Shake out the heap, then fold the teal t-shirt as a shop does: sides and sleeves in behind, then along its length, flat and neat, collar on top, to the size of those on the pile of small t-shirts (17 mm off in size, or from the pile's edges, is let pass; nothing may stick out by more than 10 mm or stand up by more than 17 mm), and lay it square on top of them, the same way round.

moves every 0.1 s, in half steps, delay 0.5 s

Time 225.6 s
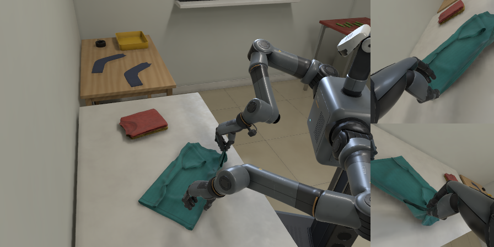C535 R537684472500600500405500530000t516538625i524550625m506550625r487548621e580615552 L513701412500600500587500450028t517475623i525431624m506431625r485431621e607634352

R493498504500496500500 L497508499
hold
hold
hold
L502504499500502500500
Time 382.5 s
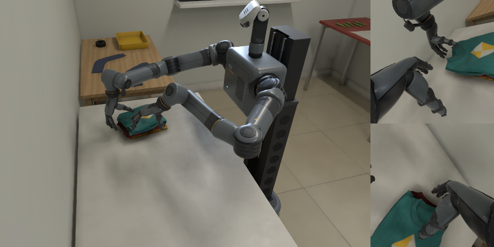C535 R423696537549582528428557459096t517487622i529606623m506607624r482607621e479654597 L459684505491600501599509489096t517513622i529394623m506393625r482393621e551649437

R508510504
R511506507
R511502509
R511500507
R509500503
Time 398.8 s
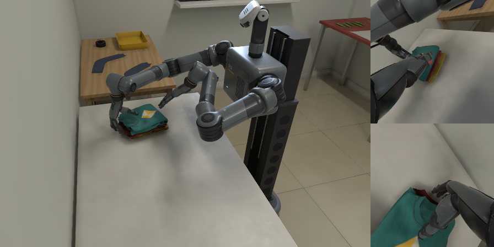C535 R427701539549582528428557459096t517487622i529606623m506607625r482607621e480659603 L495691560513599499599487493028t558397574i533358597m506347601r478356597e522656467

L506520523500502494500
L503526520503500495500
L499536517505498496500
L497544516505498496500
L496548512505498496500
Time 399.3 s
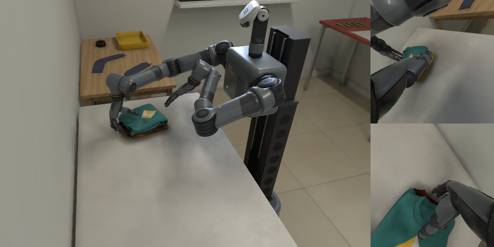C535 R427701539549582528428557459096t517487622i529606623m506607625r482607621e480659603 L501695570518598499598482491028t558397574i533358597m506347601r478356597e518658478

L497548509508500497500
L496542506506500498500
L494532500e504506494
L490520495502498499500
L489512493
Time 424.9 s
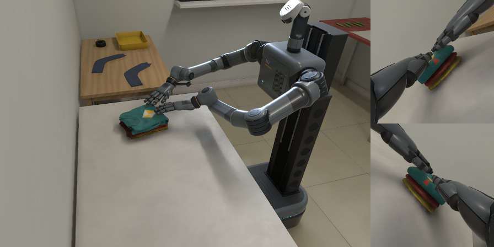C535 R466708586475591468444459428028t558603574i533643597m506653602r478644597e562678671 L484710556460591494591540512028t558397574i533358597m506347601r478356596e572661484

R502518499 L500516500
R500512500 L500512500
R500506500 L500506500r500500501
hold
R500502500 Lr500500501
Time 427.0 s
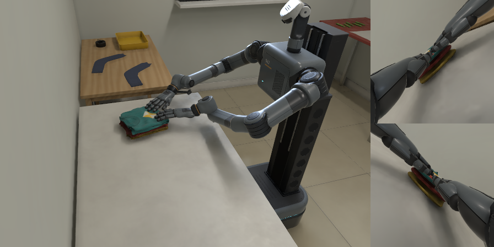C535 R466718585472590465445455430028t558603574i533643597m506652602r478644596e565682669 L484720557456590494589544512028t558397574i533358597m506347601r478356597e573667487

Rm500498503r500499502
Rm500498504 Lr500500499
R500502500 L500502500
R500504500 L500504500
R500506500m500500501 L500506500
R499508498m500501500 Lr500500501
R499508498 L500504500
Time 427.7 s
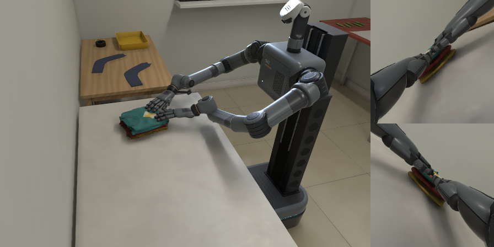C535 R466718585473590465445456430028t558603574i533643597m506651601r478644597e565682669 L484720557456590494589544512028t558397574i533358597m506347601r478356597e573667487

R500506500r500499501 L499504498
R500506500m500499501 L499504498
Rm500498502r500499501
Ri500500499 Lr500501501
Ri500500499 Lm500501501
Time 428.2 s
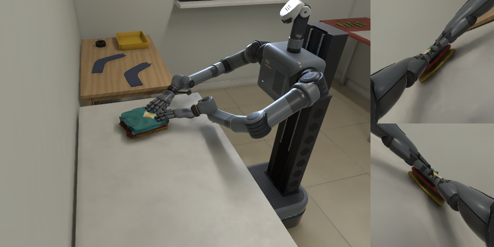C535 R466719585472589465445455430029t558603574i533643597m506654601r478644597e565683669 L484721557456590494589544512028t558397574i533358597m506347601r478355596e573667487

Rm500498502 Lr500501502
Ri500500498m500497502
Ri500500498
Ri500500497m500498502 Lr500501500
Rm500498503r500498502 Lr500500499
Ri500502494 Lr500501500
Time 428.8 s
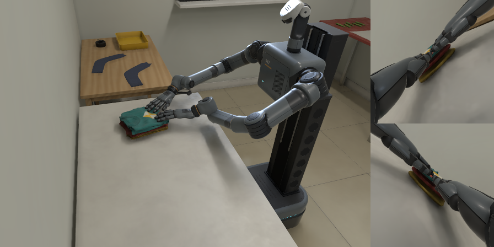C535 R466719585472589465445455430028t558603574i533642598m506654601r478645596e565683669 L484721557456590494589544512028t558397574i533357596m506347601r478355597e573667487

Li500499500m500501501r500501501
Ri500502499
Ri500502500 Lr500501502
Ri500501501
Ri500498503 Li500500499
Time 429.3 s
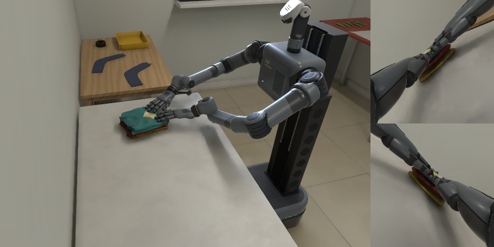C535 R466719584472589465445455430028t558603574i533641597m506653601r478645597e565683669 L484721557456590494589544512028t558397574i533357596m506347601r478355597e573667487

hold
Li500501500r500502501
Li500501501
Rm500498503
Ri500500501
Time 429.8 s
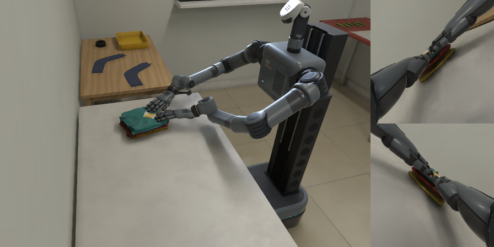C535 R466719584472589465445455430030t558603574i534645593m506653601r478644597e565683669 L484721557456590494589544512028t558397574i533356596m506347601r478355597e573667487

Lm500500501
Rm500497503
hold
hold
Lr500500502
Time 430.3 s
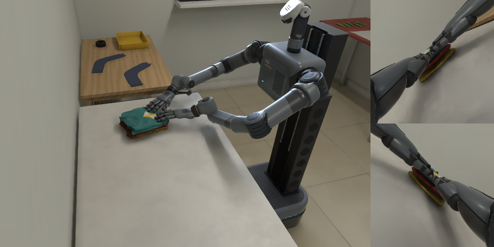C535 R466719584472589465445455430029t558603574i533643596m506653601r478644597e565683669 L484721557456590494589544512028t558397574i533357596m506347601r478356597e573667487

hold
Lm500501500
hold
Lr500501501
hold
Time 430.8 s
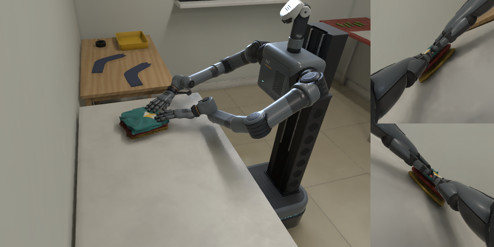C535 R466719584472589465445455430028t558603574i533643596m506653602r478644597e565683669 L484721557456590494589544512028t558397574i533357596m506347601r478356597e573667487

Lr500500499
Lr500501500
hold
Li500500501
hold
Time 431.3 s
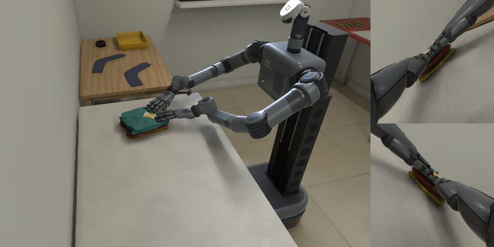C535 R466719584472589465445455430028t558603574i533643596m506653602r478644597e565683669 L484721557456590494589544512028t558397574i533357596m506347601r478356597e573667487

hold
Li500501501
hold
Rm500498502 Lm500500501r500501502
hold
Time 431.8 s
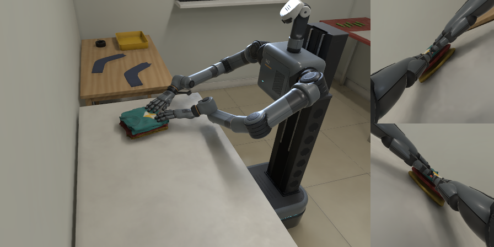C535 R466719584472589465445455430028t558603574i533643596m506653602r478644597e565683669 L484721557456590494589544512029t558397574i533356596m506347601r478356596e573667487

Lr500501502
Li500501500
Lm500501501
Li500500499
Rm500498503 Lm500501501
Lr500501501
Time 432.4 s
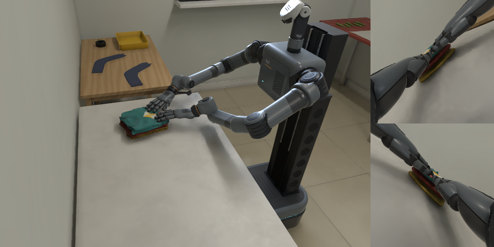C535 R466719584472589465445455430028t558603574i533643596m506653601r478644597e565683669 L484721557456590494589544512029t558397574i533357597m506346601r478356597e573667487

Rr500499502
Li500500501
hold
Rr500499501
Rr500499502 Lr500501500
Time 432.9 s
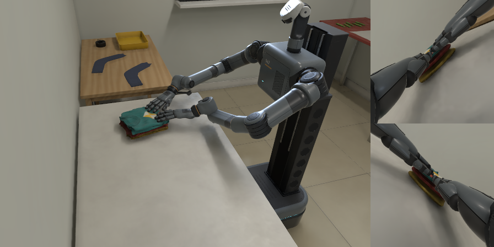C535 R466719584472589465445455430029t558603574i533643596m506653601r478644597e565683669 L484721557456590494589544512028t558397574i533357596m506347602r478356597e573667487

hold
Lm500501500
Rm500497503
Lr500500501
hold
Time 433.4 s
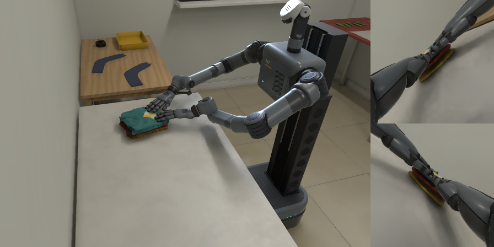C535 R466719585472589465445455430029t558603574i533643596m506653601r478645597e565683669 L484721557456590494589544512028t558397574i533357596m506347602r478356597e573667487

Rm500498502r500500499
Rr500500499
Rr500500499
Rr500499499 Lm500500501
Rr500500498
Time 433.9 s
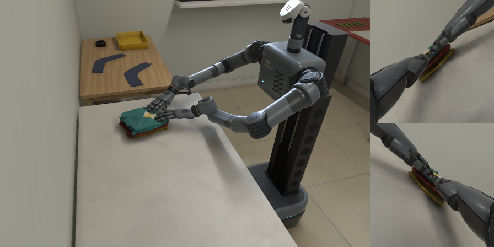C535 R466719585472589465445455430028t558603574i533643596m506653602r478643599e565683669 L484721557456590494589544512028t558397574i533357596m506347601r478356596e573667487

Rr500500497 Lr500501502
Rr500500496
R500508500r500503493 L498504501
R500508500r500502495 L498506501r500501500
R500510500i500500499r500502496 L500506500r500500499
Rr500501499 L500506500m500501501r500501500
R498508501i500499500r500500501 Lr500502502
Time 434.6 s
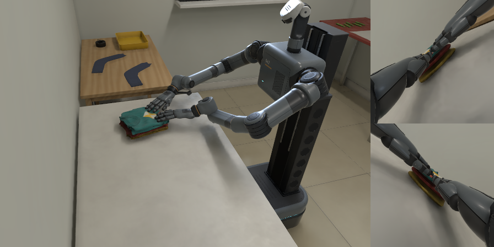C535 R466719584472589465445455430028t558603574i533643596m506653602r478644598e565683669 L484721557456590494589544512028t558397574i533357596m506347601r478355597e573667487

Rr500499503
Rr500498504
Rm500496504r500498505
Ri500500501m500496505r501496507
Rr500497505 Li500501501r500502503
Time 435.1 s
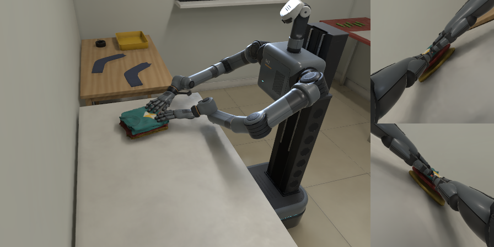C535 R466720584472589465445455430029t558603574i533643595m506654600r478647591e565683669 L484722557456590494589544512028t558397574i533357596m506347601r478355596e573668487

hold
Lm500501502
Ri500499501m500496505
Lm500502502
Rm500495505 Lm500501500
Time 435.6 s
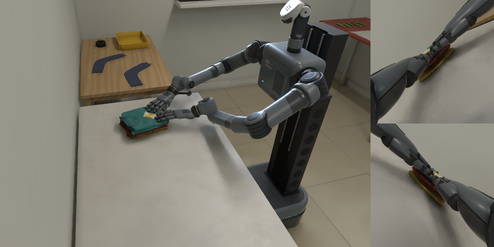C535 R466720584472589464445455430029t558603574i533643596m506654600r478645596e565683669 L484722557456590494589545512028t558397574i533357596m506347601r478355596e573668487

R500508500 Lm500501500
Rr500498502 Lm500501501
Lm500502502
Lr500503502
R500506500 Lm500502502
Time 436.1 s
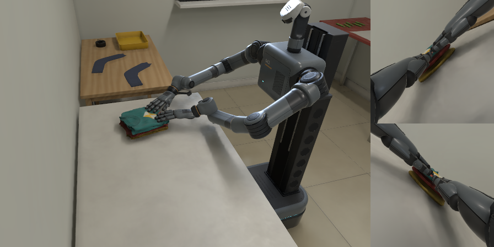C535 R466720585471589464445454430028t558603574i533643597m506654601r478644597e565683669 L484721557456589494589545512028t558397574i533357596m506347602r478356597e573668487

R500502500 L500498500
R500496500 L500490500m500501502
R498488501 L500484500r500502503
R498480501 L499478498
R500472500m500498502 L500472500499500498500m500499499r500500501e494482494
R500470500503500497500m500500501r500501499 L500470500r500498498e494478494
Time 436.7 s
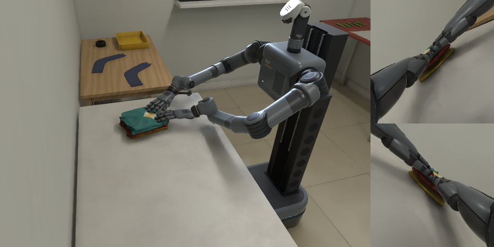C535 R466719584472589464445455430028t558603574i533642597m506653602r478644597e565683669 L484721557456590494589545512028t558397574i533357596m506347601r478356597e573668487

R499470503i500500499m500502498 L499470498501500496500i500500499
R497470503504500499500m500503497 L501470497
R499470503504500499500r500501499 L503472497501500496500
R499472504503500497500i500501500 L503472497i500499500
R497476505 L503474495499500498500
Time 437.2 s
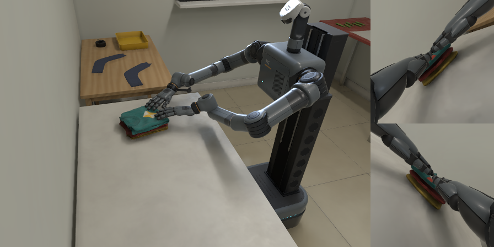C535 R466714584473590465444456429026t558603574i533642597m506649605r478643599e564682670 L484716557457590494589543512028t558397574i533358597m506348602r478358599e572665486

R497480505502500499500m500500499 L503480495499500498500
R499486503502500499500 L501486497
R498492501 L502492499
R500496500
hold
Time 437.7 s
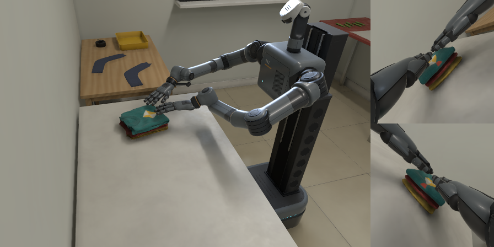C535 R465707586475592468443460428028t558603574i533643596m506653602r478644597e562678671 L485708556460592495591540513028t558397574i533357596m506347602r478356597e572661484

hold
R495500497 L497500497
R489500493 L491500492
R484500489 L484500489
R480502485 L480500485e496490499
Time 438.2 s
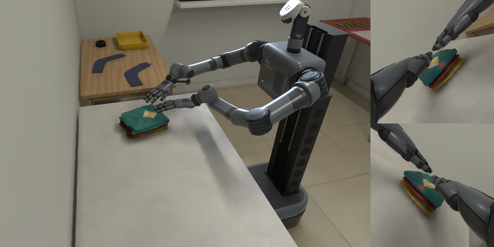C535 R465704586476592469443461428028t558603574i533643596m506653601r478645597e561676672 L485705555461592494591540512028t558397574i533357596m506347602r478356597e572660483

R477500480500502500500 L475500483502498499500
R472500480 L472500480
R472500478 L472500480
R472500480 L472500480
R472500480500502500500 L472500480500498500500
R472502480 L473500484
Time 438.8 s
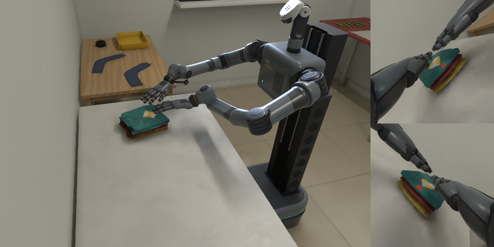C535 R462704584476592469443461428028t558603574i533643596m506653601r478645597e558677669 L482705554461592494591539512028t558397574i533357596m506347602r478356597e571659482

R470502480 L472500484500498500500
R473502482 L472500484e492492509
R473502482500502500500 L472502484e494490506
R473500482 L472502484500498500500
R474502479501502502500 L472502484
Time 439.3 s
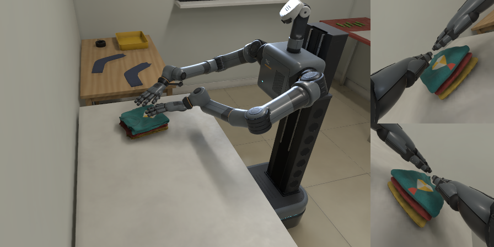C535 R454704578476592470442461429028t558603574i533643596m506653601r478645597e552678661 L474706547462592494591539514028t558397574i533357596m506347602r478356597e571658483

R472502480501502502500 L472502484
R472504480500502500500 L472504484501498502500
R472508480500504500500 L470508485
R472512480 L470514485500496500500
R473514482501502502500 L470516487
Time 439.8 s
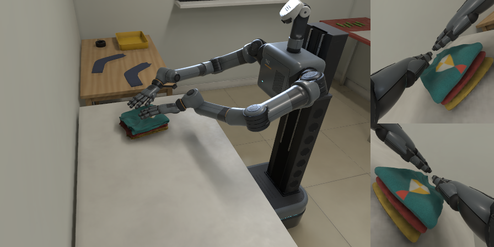C535 R447705574476592470441461429028t558603574i533643596m506653601r478645597e545677653 L467706543462592494591539515028t558397574i533357596m506347602r478356597e569657485

R476518485501502502500 L473516488498498501500
R481520487500504500500 L478520490498498501500
R484524491 L484526491501498502500
R487528492 L487530492e497510518
R490530495 L492528494
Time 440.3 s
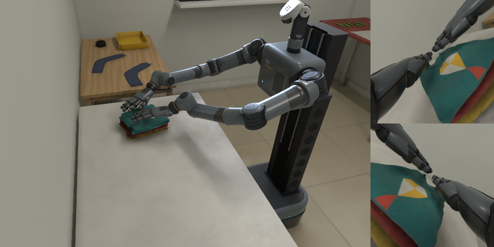C535 R438707567475592471439461431028t558603574i533643596m506653601r478645597e540676644 L457708539462592493591539517028t558397574i533357596m506347602r478356597e568658490

R494526496 L495524497
R497520499 L497520499
R500514500 L499514498
L499508498
hold
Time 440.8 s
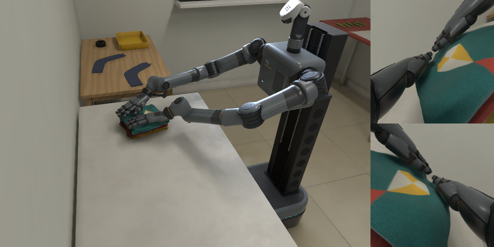C535 R433713564474592471438461432028t558603574i533643596m506653601r478645597e538676636 L452715536462592492590539519028t558397574i533357596m506347602r478356597e566661495

hold
R500504500 L500502500
R500506500 L500504500
R500506500 L500504500
R500506500 L500504500
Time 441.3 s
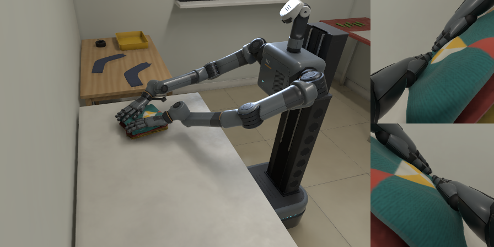C535 R432718563474592471438461432028t558603574i533643596m506653601r478645597e537676634 L451720535462592492590539519028t558397574i533357596m506347602r478356597e567663498

R498508501 L500506500
R498510501
hold
hold
R500504500 Lt500500501i500501500
hold
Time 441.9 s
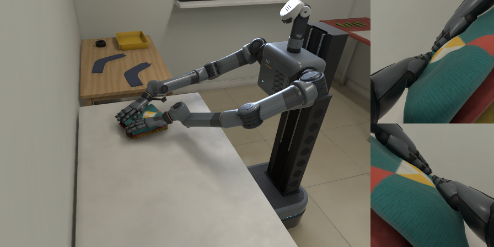C535 R432718564474592471438461432028t558603574i533643596m506653601r478645597e538677634 L451720535461592492590539519028t558397574i533357596m506347602r478356597e567663498

Ri500499500
hold
L498502501t501500500
L498504501
Rt499500500 Lt501500499
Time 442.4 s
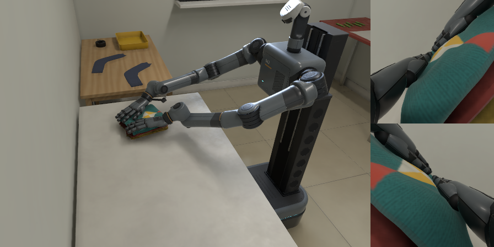C535 R432719564474592471438461432028t558603574i533643596m506653601r478645597e537677633 L451721535461592492590539519028t558397574i533357597m506347602r478356597e567664498

hold
Rt498501500
Rt498501500 Lt499500500
Rt497501500 Lt498499500
hold
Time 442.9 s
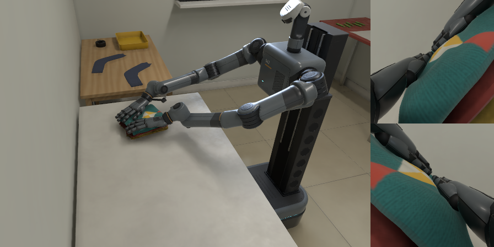C535 R432719564474592471438461432028t558603574i533642596m506653601r478645597e537677633 L451721535461592492590539519029t560398574i533358596m506347602r478356597e567664499

hold
Rt498500500 Lt499500501
Rt499500500 Lt500500501
Rt499500500
R500506500t498501500 L500504500t501500500
L500506500t499500500
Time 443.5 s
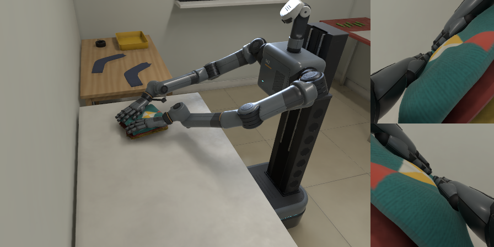C535 R432719563474592471438461432027t554604574i533642596m506653601r478645597e537677633 L451721535461592492590539519028t558397574i533358596m506347602r478356597e567664499

L500506500
R500506500t500500501 L499506498t499500500
R498508501 L499508498t500499500i500501502
Lt497499500
Lt498499500i500500501
Rt500499500 L498506501499500498500
Rt501499499
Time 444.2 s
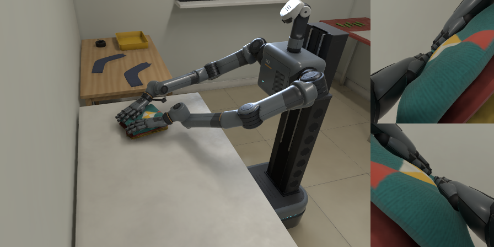C535 R432719563474592471438461432026t552605574i533642596m506653601r478645597e538677633 L451721535461592492590539519029t559398574i533357596m506347602r478356597e567664499

hold
Rt501500500 Li500501501
Rt498501500
Li500501501
Rt499500500 Lt501501500
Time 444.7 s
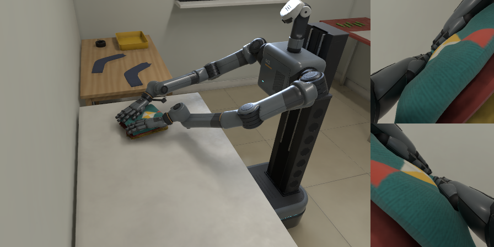C535 R432719563474592471438461432027t553604574i533642596m506653601r478645597e537677633 L451722535462592492590539519028t557396574i533356596m506347601r478356597e567664499

Li500502501
hold
Rt501500500
L500506500i500501502
Lt502500500
Rt499500500
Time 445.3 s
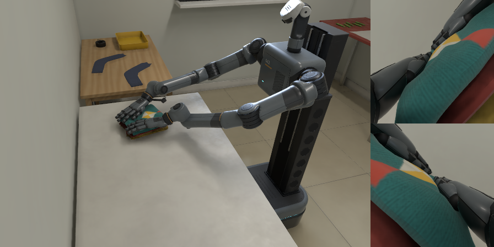C535 R432719563474592471438461432026t552605574i533642596m506653601r478645597e537677633 L451722535461592492590539519028t557396574i533357596m506347601r478356597e567664499

hold
hold
R500504500t501500500 L499504498t501500500
R500500500 L499498498
R500494500 L498492501t501501500
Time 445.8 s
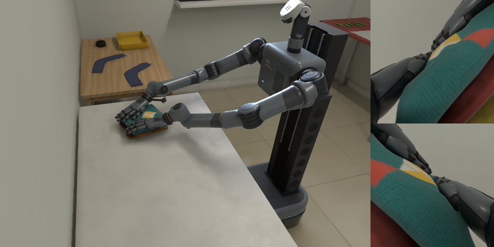C535 R432719563474592471438461432026t553605574i533642596m506653601r478645597e537677633 L451722535462592492590539519028t558397574i533357596m506347601r478356597e567664499

R500486500t499500501 L500482500t498500500
R500476500t500500501 L500472500t497499500
R500468500 L500466500t493497500i500499499
R503464501501498502500t501500500 L503462501t495498500e497478484
R503464503t504499500 L506462500500502500500t499500500e497474478
R506464504500498500500 L507464502t502501500
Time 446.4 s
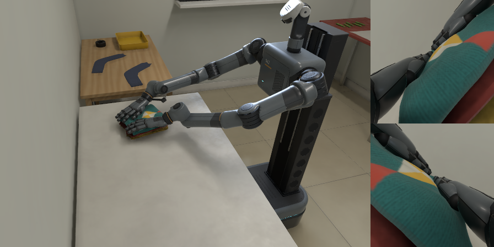C535 R432719563474592471438461432026t553605574i533642596m506653601r478645597e537677633 L451721535462592492590539519029t561398574i533358597m506347602r478356597e567664499

R506462506499498498500 L509466501499502498500
R505466509501498497500t501500500 L509466501501502496500
R503468509505498496500t501500500 L509466501502502493500
R503468509506498494500t501500500 L510468499501500491500
R502468512506500494500 L513470496501500491500
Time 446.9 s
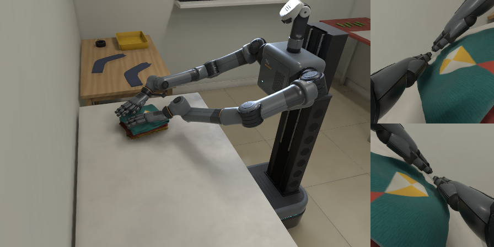C535 R432710564474592471439461431027t555604574i533642596m506653601r478645597e537675636 L451712536462592492590539518027t556396574i533357597m506347602r478356597e566659494

R501468516506500494500t501500500 L515470493501500491500
R502472518508500493500t499500500 L516470491501500491500
R501470521508500493500 L517470488501502491500e505472477
R499472523506498494500t499501500 L519472487501502491500
R500472525507498496500 L521472487501500491500
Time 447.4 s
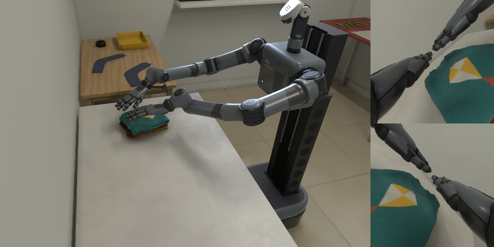C535 R433701566477594474439465429028t559603574i533642596m506653601r478645597e536671639 L454703536466594494592535517028t558397574i533357597m506347602r478356597e566654490

R499472528507500496500 L522474484503500491500
R497474530506500494500t498501500 L524474484503500491500
R496476533506500494500t496502500i500499501 L525476481501500489500
R496476533506500494500i500501500 L523476480501500491500
R497480530506500494500t498501500i500501500 L523480482501500491500
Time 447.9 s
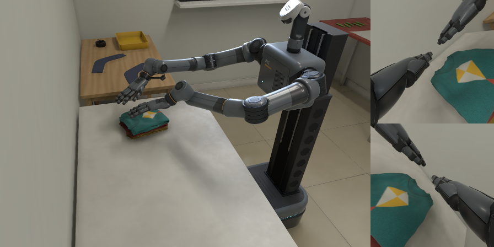C535 R434693572483597480437474427028t559603574i533642596m506653601r478645597e534666641 L459695533474596495595527517028t558397574i533357597m506347602r478356597e567647484

R498484526505498496500t501500500 L520484485
R496490520506500498500 L515488487501500496500
R498494513t499500500 L510494492501502496500
Rt501499500
Rt501500500
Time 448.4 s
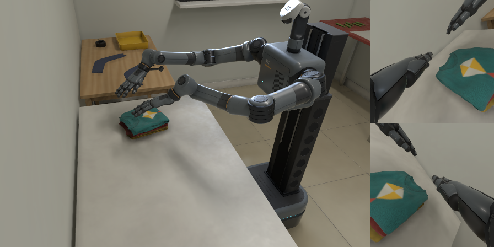C535 R433686581489598486436482425027t557604574i533642597m506653601r478645597e532660643 L465688528482598497597518517028t558397574i533357597m506347602r478356597e570642478

Rt501500500 L500500500
hold
L501502497
Rt501500500 L503506495
L503510491499502503500
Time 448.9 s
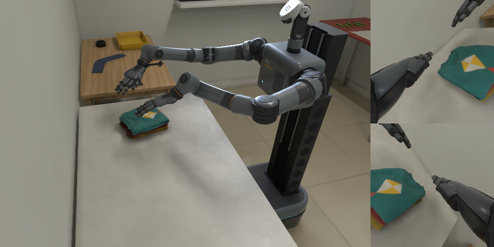C535 R433684585491599489436486425028t557604574i533643596m506653601r478645597e532658644 L469685525486599498598514516028t558397574i533357597m506347602r478356597e573641474

L504516486499504504500e510502486
L504522482499506504500
Rt498501500 L504526480500508506500
L503530478500508506500
L504532480500508506500
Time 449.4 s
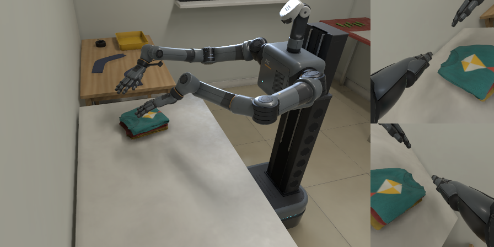C535 R433684585491599489436486425028t559603574i533643596m506653601r478645597e532658644 L469686525486599498598514516028t558397574i533357597m506347602r478356597e573641474

Rt500499500 L503530482500508506500
Rt501500500 L501530483500506506500
Rt499500500 L501530485500506506500
L500532487500508506500
L500532487500508506500
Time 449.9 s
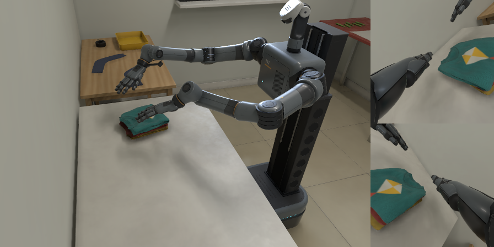C535 R433684585491599489436486425029t560603574i533643596m506653601r478645597e532658644 L470692520481598498598519510028t558397574i533357597m506347602r478356597e577644469

L499532490500508506500
L496530495500506506500
L497532497500504506500e503522503
L495532497501502508500e507522502
L495534497501502510500
